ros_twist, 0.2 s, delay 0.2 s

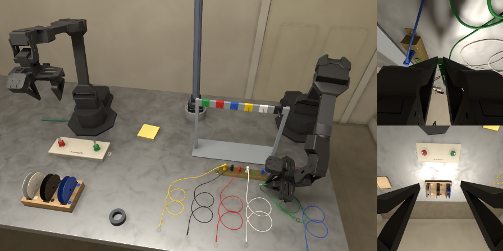R 300 -469 323, 0 2 -100, 3 100 2, 66. L 409 261 45, -29 -51 -81, 96 -21 -21, 8. Camera 993 6 889, -72 -3 -70, -4 100 0

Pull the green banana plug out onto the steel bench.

right_twist: {linear: {x: 0.000, y: 0.000, z: 0.000}, angular: {x: 0.00, y: 0.00, z: 0.00}}
right_gripper: {position: 0.066}
left_twist: {linear: {x: 0.009, y: 0.004, z: -0.064}, angular: {x: -0.24, y: -0.21, z: -0.33}}
left_gripper: {position: 0.000}
